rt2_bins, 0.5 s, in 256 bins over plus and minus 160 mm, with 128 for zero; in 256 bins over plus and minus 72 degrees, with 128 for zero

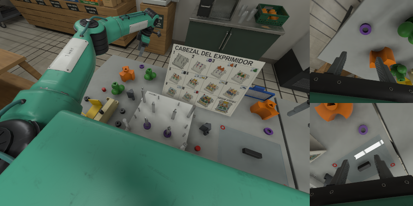R 468 -464 1003, -11 6 -99, -46 -89 0, 57. L 763 349 948, -21 36 -91, -87 -50 0, 66. Base. Camera 122 21 1387, 51 17 -84, 32 -95 0

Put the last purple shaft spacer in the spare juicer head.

0 136 112 45 138 148 138 103 126 125 66 128 128 128 103 128 128 128
